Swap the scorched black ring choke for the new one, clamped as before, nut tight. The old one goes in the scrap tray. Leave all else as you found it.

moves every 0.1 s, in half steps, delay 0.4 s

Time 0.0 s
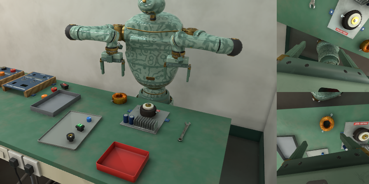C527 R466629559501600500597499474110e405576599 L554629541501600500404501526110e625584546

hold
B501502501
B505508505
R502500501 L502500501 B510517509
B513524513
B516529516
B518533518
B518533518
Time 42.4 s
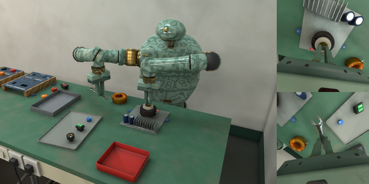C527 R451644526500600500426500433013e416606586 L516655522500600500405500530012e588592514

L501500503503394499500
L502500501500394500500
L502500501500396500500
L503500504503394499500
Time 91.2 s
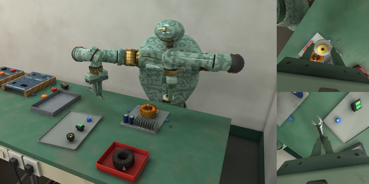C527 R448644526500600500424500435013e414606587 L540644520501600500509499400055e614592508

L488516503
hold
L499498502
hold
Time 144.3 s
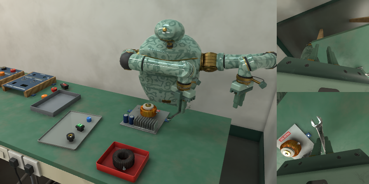C527 R556653493500600501574501432013e490596527 L623644496500600500417500444027e676601544

R502544501500498500500
R499526502
R499514502
hold
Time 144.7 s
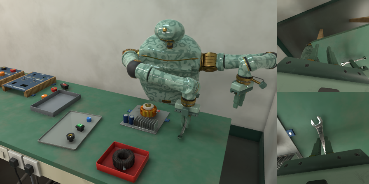C527 R560671487500600500591500458013e499606526 L623644496500600500417500444027e676601544

hold
R499512502502500501515
hold
hold
hold
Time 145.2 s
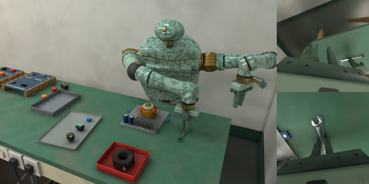C527 R560674487500600500591500458013e499609525 L623644496500600500417500444027e676601544

R504504500
R504488502 L501500498
R502464505500500500513e495484502
R495438511e488470503
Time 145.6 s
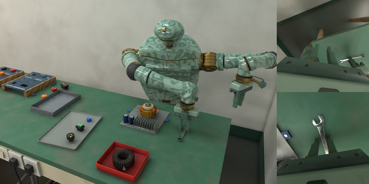C527 R560674487500600500591500458026e499609525 L623644496500600500417500444027e676601544

R486426520500500500540
R479424530
R479428536500500500528
R479436536
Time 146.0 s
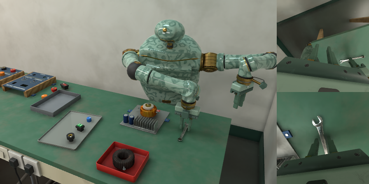C527 R560671488500600500591500458032e499607525 L623644495500600500417500444027e677601544

R482448529502500501512
R487462523
R493476514
hold
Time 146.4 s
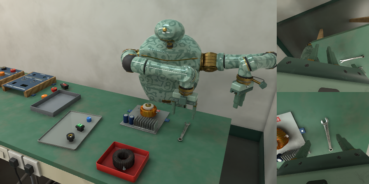C527 R557655493500600499591500458098e492597527 L623644496500600500417500444027e676601544

hold
hold
R499498502
hold
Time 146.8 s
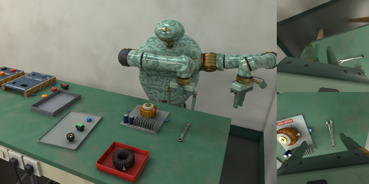C527 R554646498500600500591500458110e488591529 L623644496500600500417500444027e676601544

hold
hold
hold
hold
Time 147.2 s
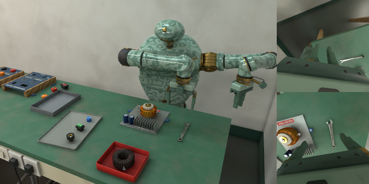C527 R554646498500600500591500458110e488591529 L623644496500600500417500444027e676601544

hold
hold
hold
hold
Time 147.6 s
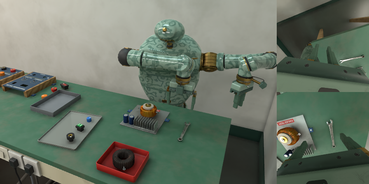C527 R554646498500600500591500458110e488591529 L623644496500600500417500444027e676601544

done
